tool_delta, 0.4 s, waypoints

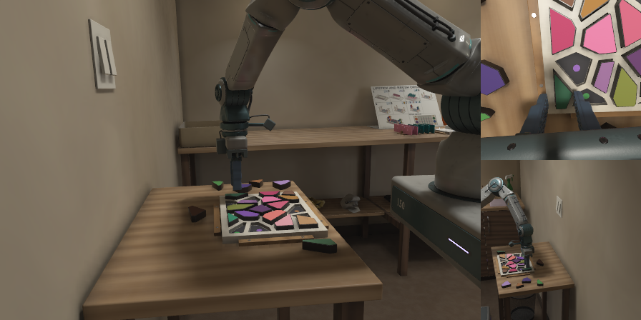R -18 234 872, 0 100 -1, 13 -1 -99, 34. Base. Camera 288, -1 20 98, 100 3 0

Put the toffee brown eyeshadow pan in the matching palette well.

R529441488500500447500
